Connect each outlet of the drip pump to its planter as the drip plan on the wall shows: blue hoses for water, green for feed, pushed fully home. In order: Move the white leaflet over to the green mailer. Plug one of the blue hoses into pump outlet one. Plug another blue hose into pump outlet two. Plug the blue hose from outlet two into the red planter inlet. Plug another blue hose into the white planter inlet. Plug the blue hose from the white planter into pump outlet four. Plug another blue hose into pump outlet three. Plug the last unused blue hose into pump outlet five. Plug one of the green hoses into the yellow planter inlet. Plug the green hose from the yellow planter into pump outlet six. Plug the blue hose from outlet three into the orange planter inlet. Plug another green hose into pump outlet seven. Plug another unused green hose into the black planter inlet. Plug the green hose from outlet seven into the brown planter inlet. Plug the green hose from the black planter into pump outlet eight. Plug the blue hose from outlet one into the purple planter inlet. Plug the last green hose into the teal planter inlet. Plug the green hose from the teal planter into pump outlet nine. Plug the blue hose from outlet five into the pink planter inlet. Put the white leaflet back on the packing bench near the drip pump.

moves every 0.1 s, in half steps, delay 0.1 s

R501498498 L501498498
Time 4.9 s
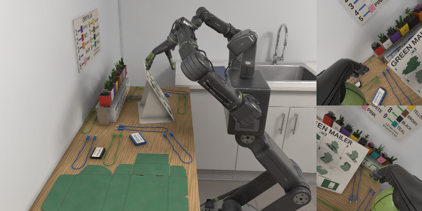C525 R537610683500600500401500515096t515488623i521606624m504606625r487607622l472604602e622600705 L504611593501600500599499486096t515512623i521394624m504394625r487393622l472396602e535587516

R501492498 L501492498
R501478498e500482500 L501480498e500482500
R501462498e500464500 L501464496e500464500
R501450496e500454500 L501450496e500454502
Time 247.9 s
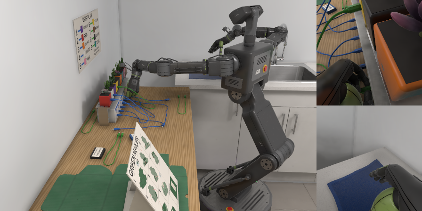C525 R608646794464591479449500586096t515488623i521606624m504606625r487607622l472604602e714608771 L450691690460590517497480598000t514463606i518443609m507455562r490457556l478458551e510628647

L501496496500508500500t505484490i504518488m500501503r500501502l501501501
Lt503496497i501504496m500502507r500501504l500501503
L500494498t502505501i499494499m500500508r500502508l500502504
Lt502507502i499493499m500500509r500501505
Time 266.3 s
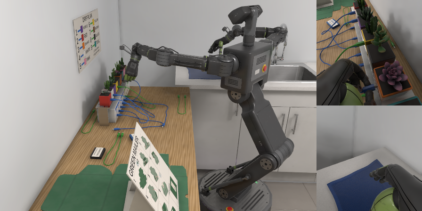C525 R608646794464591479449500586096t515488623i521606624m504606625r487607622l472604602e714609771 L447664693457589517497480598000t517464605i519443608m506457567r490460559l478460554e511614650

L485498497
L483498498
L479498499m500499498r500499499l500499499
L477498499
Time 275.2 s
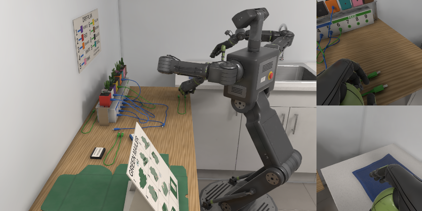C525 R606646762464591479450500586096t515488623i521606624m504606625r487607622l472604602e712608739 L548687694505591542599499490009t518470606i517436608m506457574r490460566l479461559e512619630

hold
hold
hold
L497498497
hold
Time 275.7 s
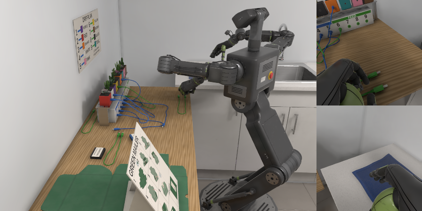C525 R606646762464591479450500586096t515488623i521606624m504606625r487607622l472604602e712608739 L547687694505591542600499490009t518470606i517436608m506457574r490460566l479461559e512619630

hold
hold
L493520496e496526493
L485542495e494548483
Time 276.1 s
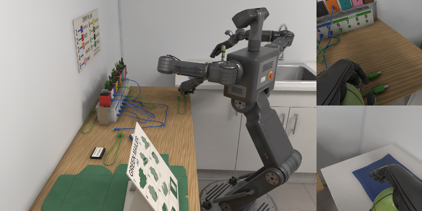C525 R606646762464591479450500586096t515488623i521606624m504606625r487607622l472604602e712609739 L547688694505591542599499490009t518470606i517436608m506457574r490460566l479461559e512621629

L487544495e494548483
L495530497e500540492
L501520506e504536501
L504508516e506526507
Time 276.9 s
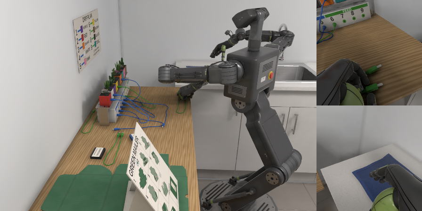C525 R606646762464591479450500586096t515488623i521606624m504606625r487607622l472604602e712608739 L546697699505591542600500490009t518470606i518436608m506457574r490460566l479461559e513633630

L502506508
hold
hold
hold
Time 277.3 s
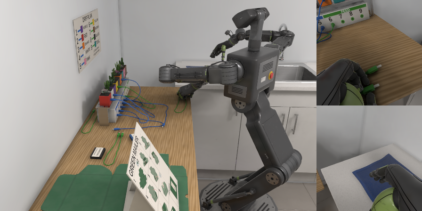C525 R606646762464591479450500586096t515488623i521606624m504606625r487607622l472604602e712608739 L546697700505590542600500490008t518470606i518436607m506457574r490460566l479461559e513633631

hold
L500504498t500496501i501504501
hold
Li501505500
Lt499498500i500505500
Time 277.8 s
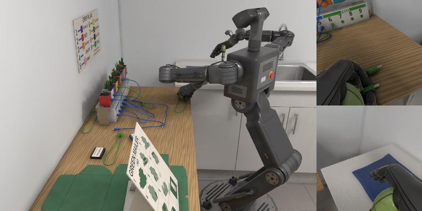C525 R606646762464591479450500586096t515488623i521606624m504606625r487607622l472604602e712608739 L546697701505590543599499490004t518467606i519439608m506457574r490460566l479461559e513633631

Lt499498500i500505500
Lt500501499i500502499r500500499
Lt500496498i501505497m500500497r500500497l500500498
Lt501492496i502508495
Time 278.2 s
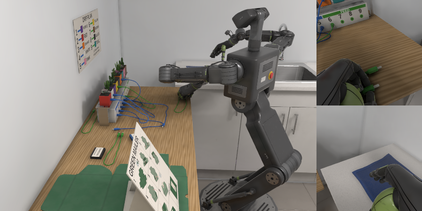C525 R606646762464591479450500586096t515488623i521606624m504606625r487607622l472604602e712608739 L546697701505590543599499490003t518467606i519442607m506457574r490460566l479461559e513633631

L501496494t500491496m500500497r500500497l501500497
L501484494t500490496i501509496m500500497r500500497
L499468494t500492497i500508497m500500497r500500497l501499498
L496458493t501496499i500505499m500500497r500500497l500500498e495472495
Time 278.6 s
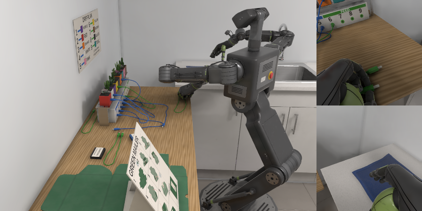C525 R606646762464591479450500586096t515488623i521606624m504606625r487607622l472604602e712608739 L546695700505591542599499490000t517465605i519443607m506456570r490460562l479461556e513631630

L488442491t501497499i501504498m500500497r500500497l500500498e491458486
L477418489500498500500m500500497l500500498e485446473
L469402489m500500497r500499497l500499498e487440462
L466400487m500500497l500499498e488440458
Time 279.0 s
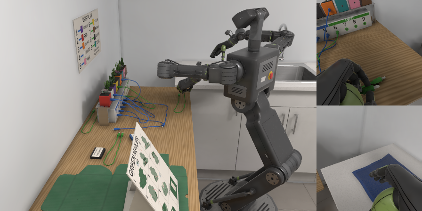C525 R606646762464591479450500586096t515488623i521606624m504606625r487607622l472604602e712608739 L542680699505590542600499491001t518466606i519443608m507456566r490460559l479460553e510620625

L466402487500498500500e493444461
L467400489m500499498r499499499l500499499e498446464
L461402491500496500500e500450463
L455406492502492500500e499458461
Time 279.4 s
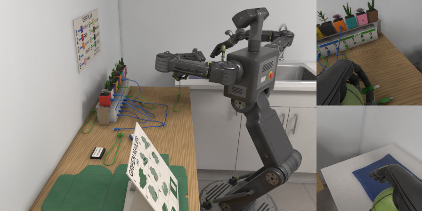C525 R606646762464591479450500586096t515488623i521606624m504606625r487607622l472604602e712608739 L535659697504591542600499492001t518466606i519443608m507456563r490459557l478459551e509609616

L447410494504490501500m500499500r500499499e503464467
L440414498504488501500e503468470
L434418499504484501500e506470480
L433422501504482501500
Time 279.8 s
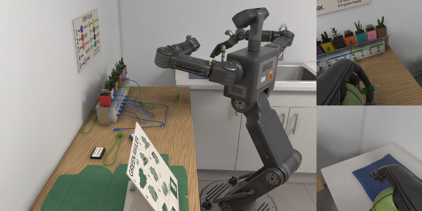C525 R606646762464591479450500586096t515488623i521606624m504606625r487607622l472604602e712609739 L522640697500589545600500501002t518466606i519443608m506455563r490458556l478459551e509601609

L431424502507482503500
L429424502507482503500
L429424502507482503500
L431424502507482503500t501496498r500499500e509474504
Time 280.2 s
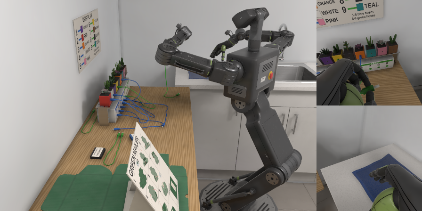C525 R606646762464591479450500586096t515488623i521606624m504606625r487607622l472604602e712609739 L506624698493588548599500514002t518466606i519443608m506455563r490458556l478459551e510597608

L431426502506482501500t501494498i501506497e512470507
L429424502506482501500t501493497i501507496
L429424502507480503500i501508496
L429424502507480503500t501491496i501509495
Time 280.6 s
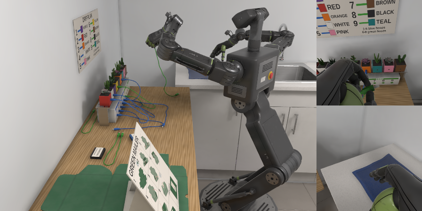C525 R606646762464591479450500586096t515488623i521606624m504606625r487607622l472604602e712609739 L490607699486586550596500527002t518465606i518443608m506455563r490457556l478459551e513591611

L447442500505486503500t502490495i502509495
L475472498
L495492495502498501500t501489495i502510495
Lt501493497i501508496r500500499
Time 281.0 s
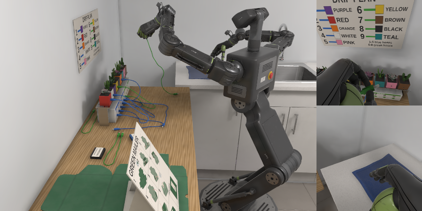C525 R606646762464591479450500586096t515488623i521606624m504606625r487607622l472604602e712609739 L481598700481584551594500535001t518465606i519443608m506455563r490457556l478459551e515588614

Lt500496499i500505498
hold
Lt501495498
hold
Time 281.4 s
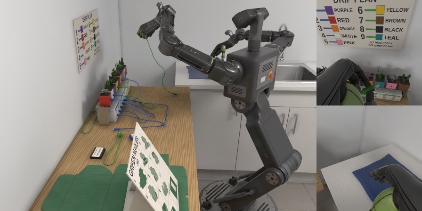C525 R606646762464591479450500586096t515488623i521606624m504606625r487607622l472604602e712609739 L481598700481584551593500536002t518466606i518443608m506455563r490457556l478459551e515588614

hold
hold
B501499500
B509493500
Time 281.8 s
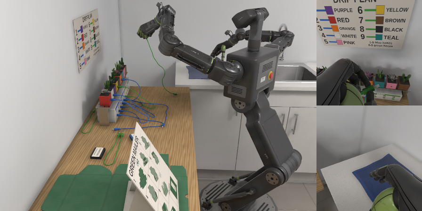C525 R606646762464591479450500586096t515488623i521606624m504606625r487607622l472604602e712609739 L481598700481584551593500536002t518466606i518443608m506455563r490457556l478459551e515588614

B520482500
B531472500
B538467500
B541465500
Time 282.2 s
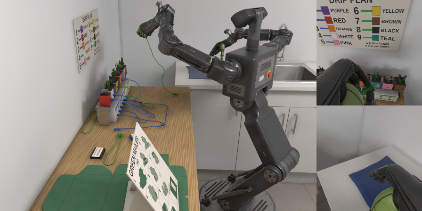C525 R605646773464591480450499586096t515488623i521606624m504606625r487607622l472604602e710609755 L480597711481583552593500536002t518466606i518443608m506455563r490457556l478459551e513588630

B537468500
B529475500
B517485499
hold
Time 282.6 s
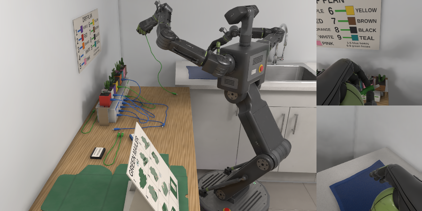C525 R603647796464591478450501586096t515488623i521606624m504606625r487607622l472604602e709609772 L478598735481584551593500535002t518466606i518443608m506455563r490457556l478459551e512588646

hold
L502498491
hold
hold
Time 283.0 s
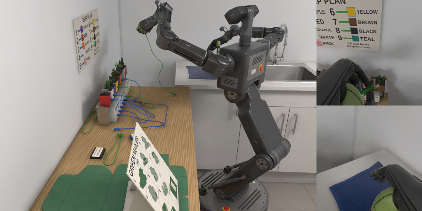C525 R603645793464591480450499586096t515488623i521606624m504606625r487607622l472604602e709609771 L479597731481583552593500535002t518466606i518443608m506455563r490457556l478459551e512588646

hold
hold
hold
hold
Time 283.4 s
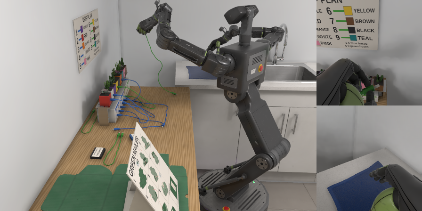C525 R603647795464591479450500586096t515488623i521606624m504606625r487607622l472604602e709609772 L478598734481584551594500535002t518466606i518443608m506455563r490457556l478459551e512588647

hold
hold
hold
L506542490497490497500
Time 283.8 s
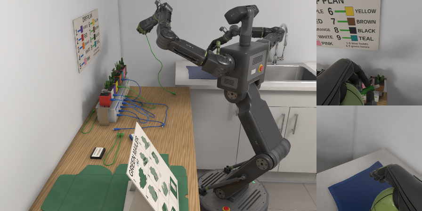C525 R603646795464591479450500586096t515488623i521606624m504606625r487607622l472604602e709609772 L479598733481584551594500535002t518466606i518443608m506455563r490457556l478459551e512588647

L512584479497482495500
L513602475496478493500
L513600475496478493500t500494497i501506496e487534497
L513600476496478493500t501493497i502508496e489532498
